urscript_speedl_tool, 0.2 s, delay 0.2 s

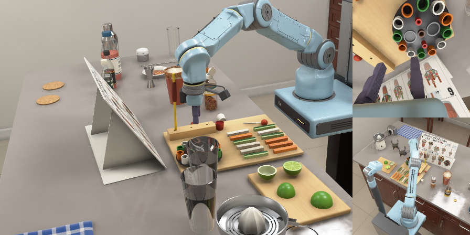R 13 579 1191, -1 100 -2, -13 -3 -99, 46. Base. Camera 714, -3 43 90, 100 8 0

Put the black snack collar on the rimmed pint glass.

speedl(in_tool([0.004, 0.057, 0.095, 0.04, 0.02, -0.15]), a=5)
rq_move(94)
set_base([0.000, 0.000, 0.00])
